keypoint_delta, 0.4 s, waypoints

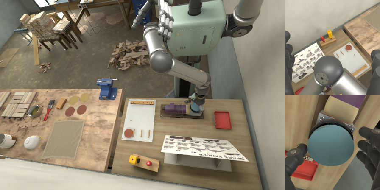R 190 974 426, -2 100 -1, -32 0 95, 84, tips 0 -52 145, 23 50 147, 0 50 147, -23 50 146. L -43 313 443, -47 61 -64, -73 15 67, 126, tips 0 76 145, 23 -74 147, 0 -74 147, -23 -74 147. Base. Camera 1087, -18 85 49, 98 21 0

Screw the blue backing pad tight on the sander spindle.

R500500501497499508503499490t500501500i500491500m500491500r500491500 L500500500 B500500500
